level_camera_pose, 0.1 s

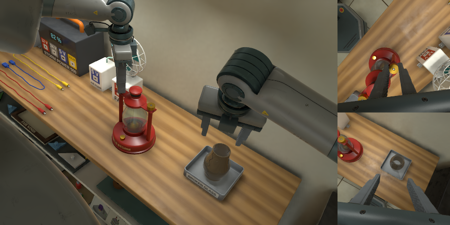R 181 501 490, 12 92 37, 95 0 -30, 72. L -91 598 768, 0 100 0, -24 0 97, 23. Camera 793, 7 67 74, 99 -11 0
R545625372512592537595500470072 L477650442500600500476500597023

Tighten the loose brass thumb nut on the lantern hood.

L478650442500600500477500597000
